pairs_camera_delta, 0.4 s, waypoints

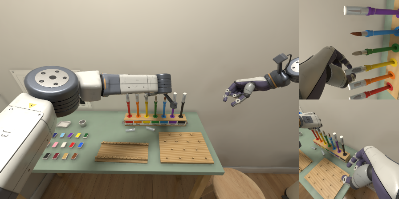R 340 6 532, -57 79 22, -29 -45 84, 13, tips 15 27 125, 15 67 126, 6 43 74, -10 40 66, -21 39 59. L -13 -28 682, -63 35 70, -51 49 -71, 4, tips 16 -34 124, 16 -61 125, 6 -45 63, -10 -43 55, -22 -42 51. Base. Camera 557, 0 -84 -55

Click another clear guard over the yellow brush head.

R: position x=+0 y=+0 z=+0 grip=+1 thumb thumb_x=+0 thumb_y=+0 thumb_z=+0 index index_x=+0 index_y=+0 index_z=+0 middle middle_x=+0 middle_y=+0 middle_z=+0 ring ring_x=+0 ring_y=+0 ring_z=+0 little little_x=+0 little_y=+0 little_z=+0 | L: position x=+0 y=+2 z=+2 grip=-4 thumb thumb_x=+1 thumb_y=-10 thumb_z=-3 index index_x=+1 index_y=+9 index_z=-3 middle middle_x=+0 middle_y=+0 middle_z=+0 ring ring_x=+0 ring_y=+1 ring_z=+0 little little_x=+1 little_y=+0 little_z=+0 | base forward=+0 left=+0 turn_left=+0.0
